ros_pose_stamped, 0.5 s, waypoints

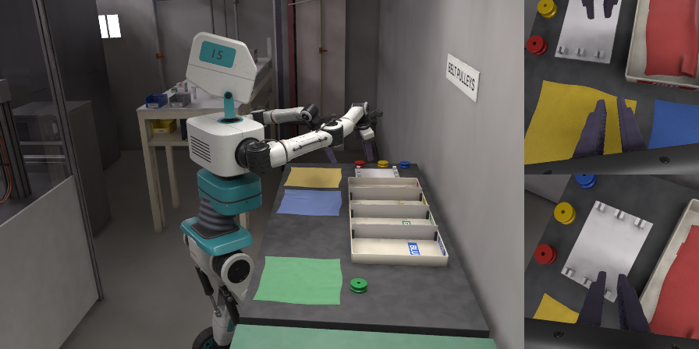R 712 -100 119, 34 10 -94, -37 -90 -23, 18. L 554 -34 120, 42 -9 -90, -38 -92 -9, 18. Base. Camera -765 -1608 844, 48 80 -36, 85 -53 -5
right_pose: {position: {x: 0.7122, y: -0.1000, z: 0.1188}, orientation: {x: -0.962, y: 0.204, z: -0.158, w: 0.085}}
right_gripper: {position: 0.0182}
left_pose: {position: {x: 0.5538, y: -0.0338, z: 0.1204}, orientation: {x: 0.955, y: -0.200, z: 0.221, w: 0.000}}
left_gripper: {position: 0.0177}
base: {forward: 0.0000, left: 0.0000, turn_left: 0.000}

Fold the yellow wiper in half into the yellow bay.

right_pose: {position: {x: 0.7124, y: -0.1002, z: 0.1187}, orientation: {x: -0.962, y: 0.204, z: -0.158, w: 0.085}}
left_pose: {position: {x: 0.5537, y: -0.0337, z: 0.1201}, orientation: {x: 0.955, y: -0.200, z: 0.221, w: 0.000}}
base: {forward: 0.0000, left: 0.0000, turn_left: 0.052}
